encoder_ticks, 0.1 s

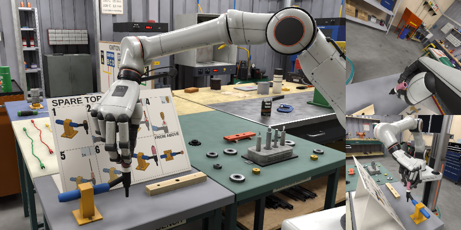R joints -44 36 68 5 102 -137, 404 516 147, -1 0 -100, -80 60 0, 16, tips 21 47 176, 34 84 178, 9 84 178, -15 60 80, -31 59 72. Torso joints 462. Base. Camera -367 674 459, 91 -34 -25, -35 -94 1
1545,2454,2820,2108,3207,492,16,21,47,176,34,84,178,9,84,178,-15,60,80,-31,59,72,462,0,0,2048

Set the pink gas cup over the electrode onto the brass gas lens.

1552,2355,2974,2231,2974,721,1,22,58,173,33,78,176,8,78,175,-15,61,79,-31,59,72,462,0,0,2048
